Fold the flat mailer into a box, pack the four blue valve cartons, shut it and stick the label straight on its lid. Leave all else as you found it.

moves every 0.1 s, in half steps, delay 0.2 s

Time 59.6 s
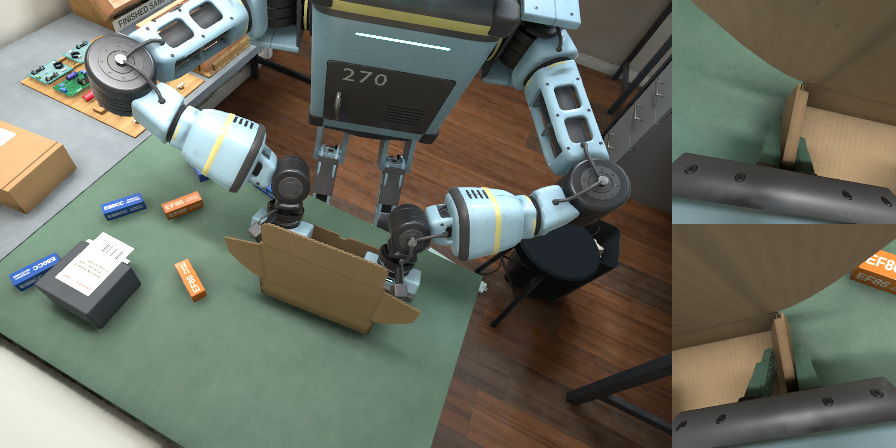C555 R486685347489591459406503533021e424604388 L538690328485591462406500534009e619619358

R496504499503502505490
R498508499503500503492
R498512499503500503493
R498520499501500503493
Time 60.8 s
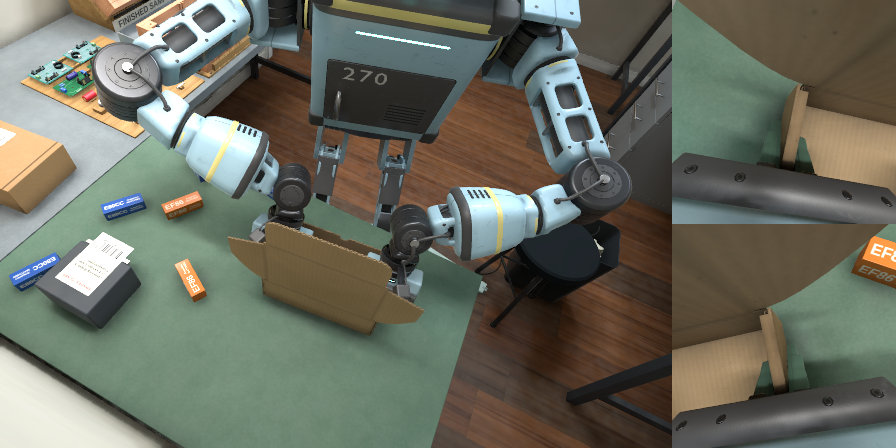C555 R486690347487591461406501534010e426607387 L539690327486591461406500534009e619618358

hold
hold
hold
hold
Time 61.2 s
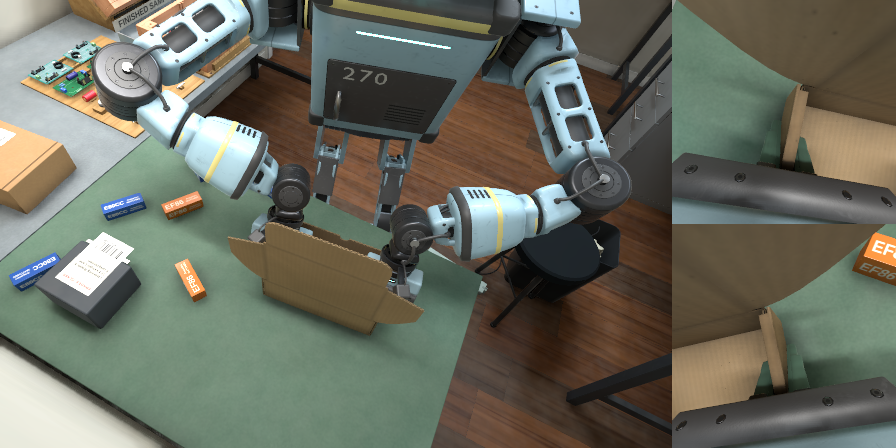C555 R486690347487591462406501534009e426607387 L539690327486591461406500534009e619618358

R494514498497500503517 L503504497497500501517
R496488499 L499490497
R499438497 L498444499
R496390499e482434511 L503394499498500499500e514438490
R470388514501506498500 L525382500506500496500e528424492
R438418528506514496500 L553402498517500493500e544434502
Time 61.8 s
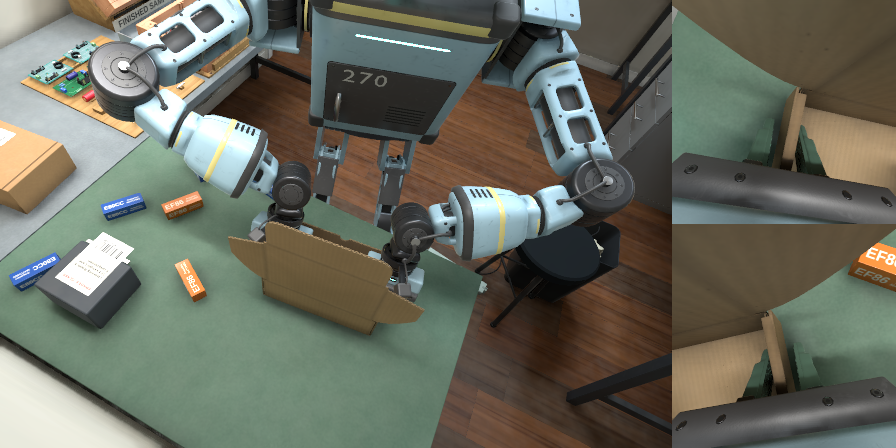C555 R486682346486591461406500534026e424600388 L539682327486591461406500534026e621612357

R409464542511520493500 L588438493531500489500e561452512
R389498550512526489532 L614462491540500486500e567464520
R381516556514528488500 L626478493545500483500e562476522
R378516557514528488500 L621476491543500484500
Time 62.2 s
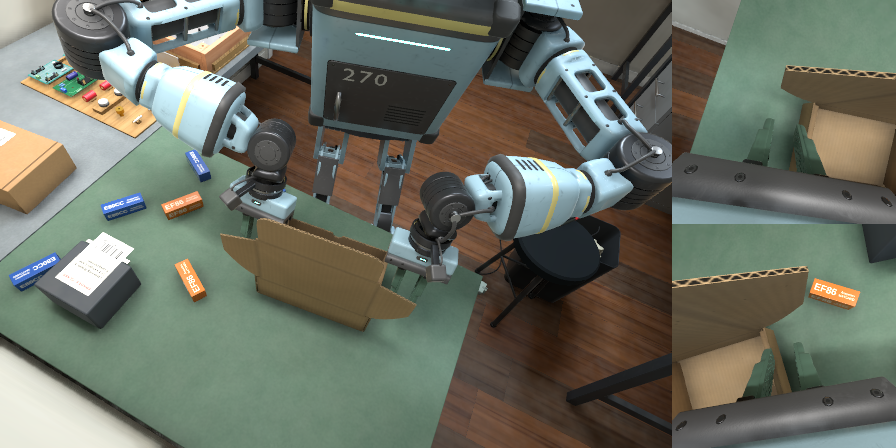C555 R470667353486593467411502545027e409594405 L553663326491596475406500534026e633601359

R380516558514528488500 L577488497528500490500
R381516556514528490500
R378516557514530490500 L504502499
R381516556514528488500
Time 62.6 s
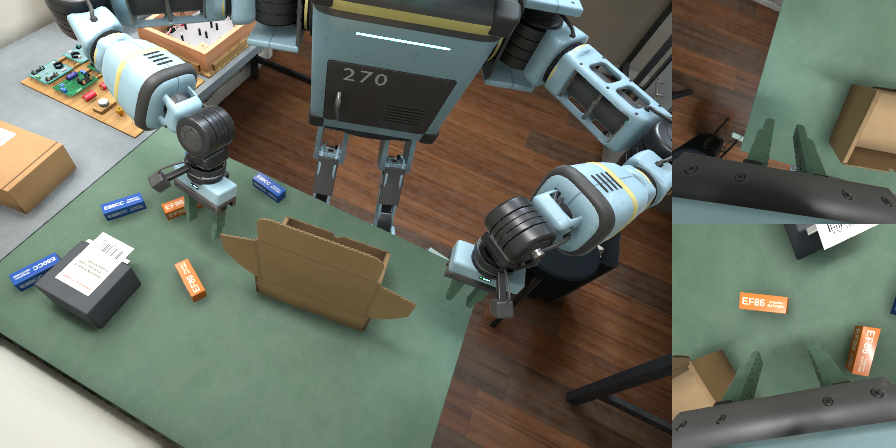C555 R444670365489597480422504563058e397596433 L573659326499600500406499534026e641598362

R381514556514528488500
R383514557514528490500 L500504500
R383514555514528490500
R391514551514526490500
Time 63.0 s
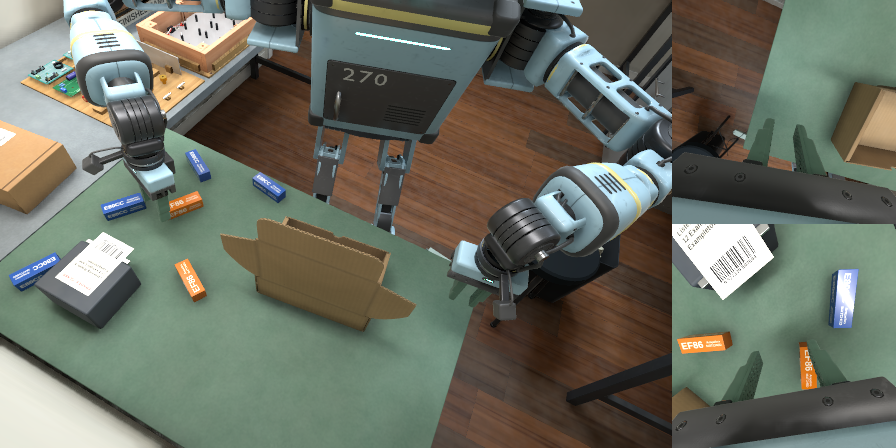C555 R418673377495600492438503578058e395598454 L573659325499600500406500534026e641598362

R431508532508516494500
R477502512504506499500
R500500500
hold
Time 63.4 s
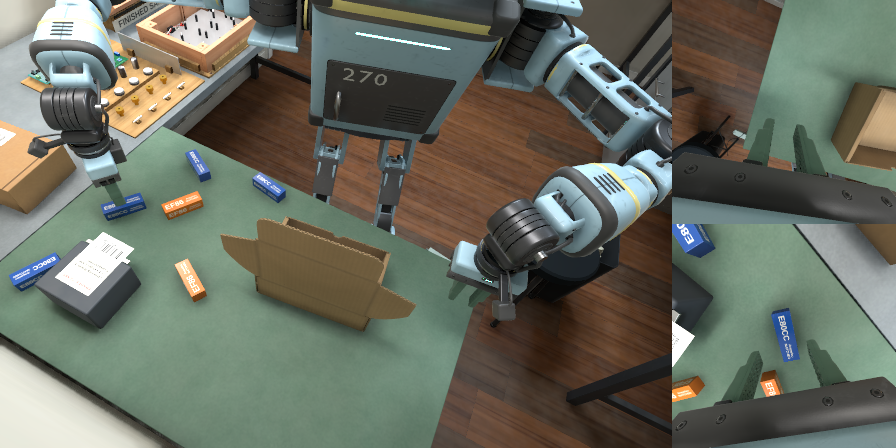C555 R399675386501600499451501587058e396598460 L573659325500600500406500534026e640598362

hold
hold
R499532502500500500488
R499560502
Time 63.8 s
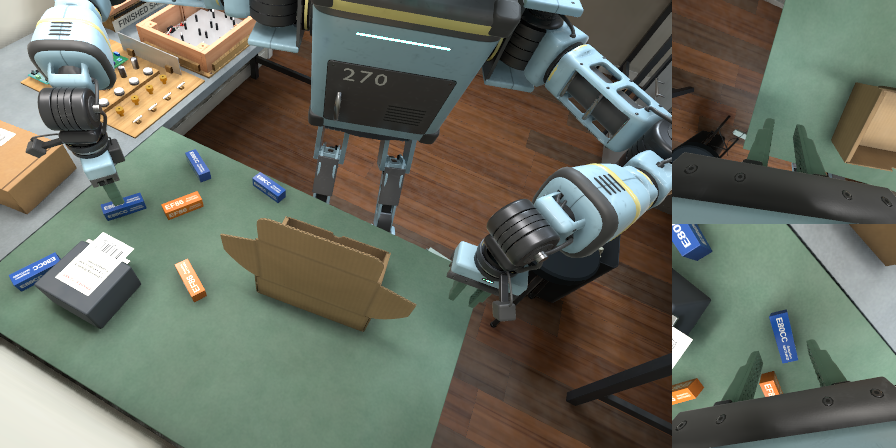C555 R399675386500600500451500587058e396598460 L573659325500600500406500534026e640598362

R499572502
R499566502
R499542502
R499514502500498500500
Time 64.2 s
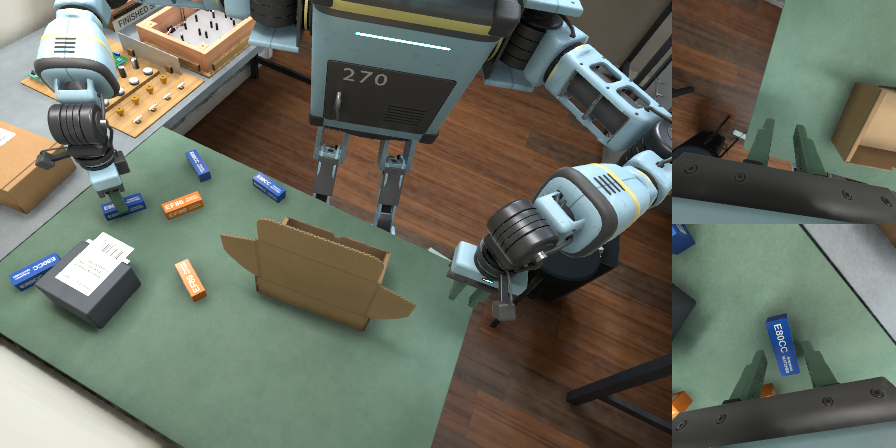C555 R399688386500600500451500587046e395599455 L573659325500600500406500534026e640598362

hold
R500500500500500500478 L500500500
R500500500
hold
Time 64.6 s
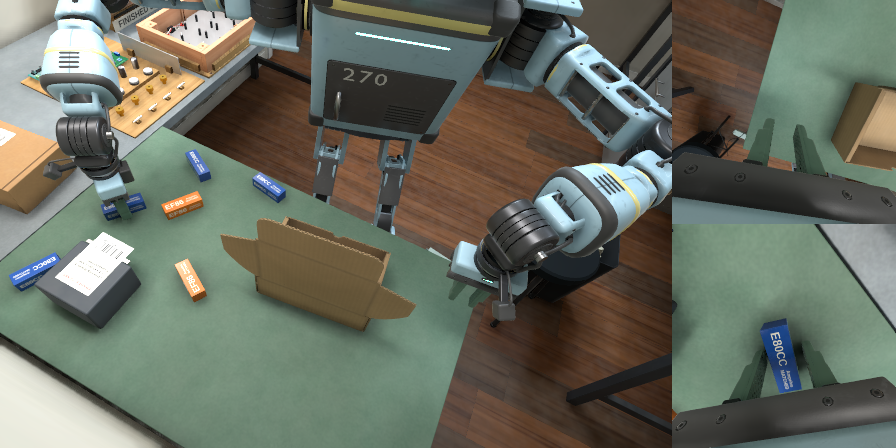C555 R399691386500600500450500587046e395600454 L573659325500600500406500534026e640598362

hold
hold
hold
R512450495
R528404490500498500500
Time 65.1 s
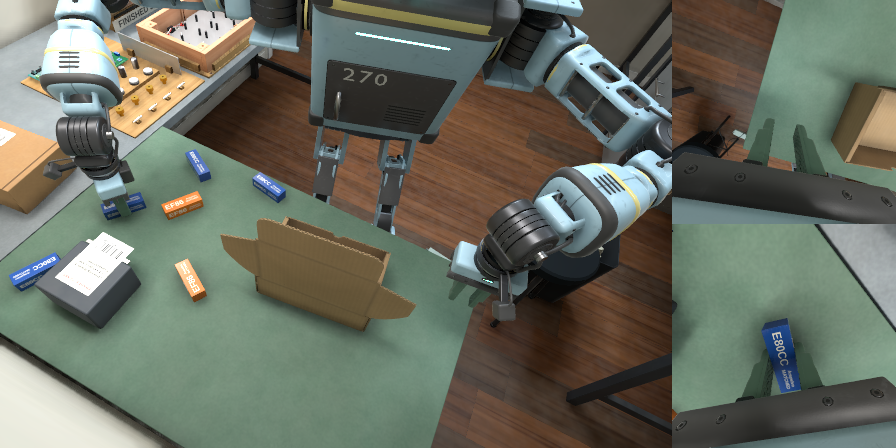C555 R399691386500600500450500587027e395600454 L573659325500600500406500534026e640598362

R559404481500490500500
R589430472500484500500
R607446463500480500500
R609454462500480500500
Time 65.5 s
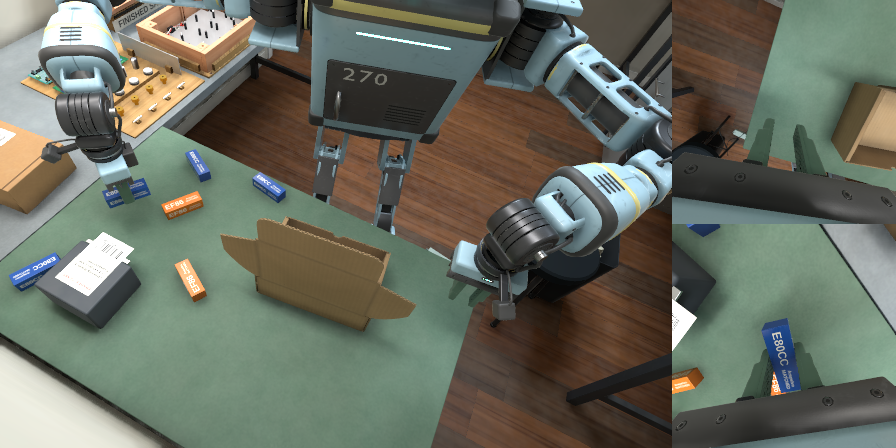C555 R412673382500600500445500583027e395598455 L573659326500600500406500534026e640598362

R611460462500482500500
R615464464501482498500e508488412
R615472462501482498500e516484400
R616480460500480500500
